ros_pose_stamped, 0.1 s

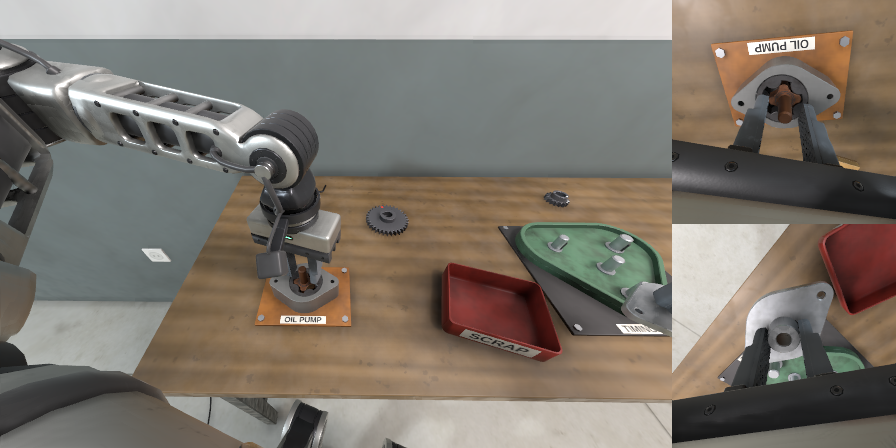R 364 -315 965, 0 0 -100, 27 96 0, 29. L 306 146 895, 0 0 -100, 0 100 0, 32. Base. Head 19 44. Camera 118 26 1211, 68 23 -70, 32 -95 0
right_pose: {position: {x: 0.3640, y: -0.3149, z: 0.9647}, orientation: {x: -0.134, y: -0.991, z: 0.002, w: 0.001}}
right_gripper: {position: 0.0294}
left_pose: {position: {x: 0.3062, y: 0.1458, z: 0.8950}, orientation: {x: 0.001, y: 1.000, z: 0.000, w: 0.001}}
left_gripper: {position: 0.0317}
base: {forward: 0.0000, left: 0.0000, turn_left: 0.000}
head: {pan: 0.326, tilt: 0.769}

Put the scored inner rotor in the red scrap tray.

right_pose: {position: {x: 0.3640, y: -0.3148, z: 0.9652}, orientation: {x: -0.134, y: -0.991, z: 0.001, w: 0.000}}
right_gripper: {position: 0.0004}
left_pose: {position: {x: 0.3060, y: 0.1458, z: 0.8951}, orientation: {x: 0.001, y: 1.000, z: 0.000, w: 0.002}}
left_gripper: {position: 0.0000}
